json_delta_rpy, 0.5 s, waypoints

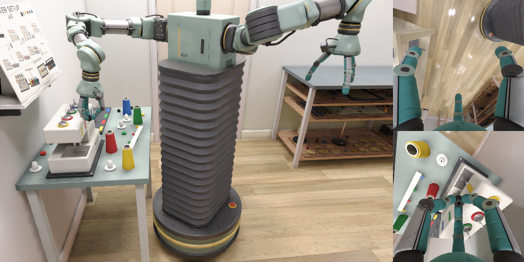R 520 -204 238, 10 -13 -99, 63 -76 16, 14, tips 0 -14 146, 14 8 146, -13 7 146. L 164 587 440, 0 0 -100, 0 -100 0, 142, tips 0 82 147, 71 -41 147, -71 -41 147. Base. Camera 1150 662 698, -76 -46 -46, -53 85 3

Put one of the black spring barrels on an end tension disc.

{"right": {"position": {"x": 74.0, "y": -58.1, "z": 45.6}, "rotation": {"roll": 1.1, "pitch": 1.0, "yaw": 0.1}, "grip": 0.00, "thumb": {"thumb_x": 0.0, "thumb_y": 7.9, "thumb_z": -3.9}, "index": {"index_x": -10.9, "index_y": -5.9, "index_z": -6.0}, "middle": {"middle_x": 10.7, "middle_y": -6.0, "middle_z": -5.5}}, "left": {"position": {"x": 0.4, "y": -0.5, "z": 0.3}}, "base": {"forward": 0.1, "left": 0.3, "turn_left": 0.0}}
